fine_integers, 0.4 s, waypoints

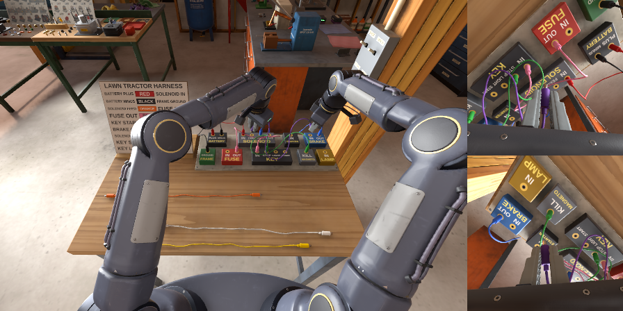R 635 -301 186, 29 4 -96, -72 67 -19, 11. L 634 -74 189, 31 0 -95, 67 71 21, 11. Base. Head 0 49. Camera 52 -2 692, 66 0 -75, 0 -100 0
63538,-30108,18555,-11632,26106,-1174,1131,63442,-7436,18880,10844,26343,1655,1131,0,0,0,6,8505

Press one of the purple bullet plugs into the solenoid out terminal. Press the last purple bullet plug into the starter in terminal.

72892,-27580,16616,-7377,24369,1623,23,72935,-15789,16973,6108,24630,-1100,32,-9,1,2,-14,8509
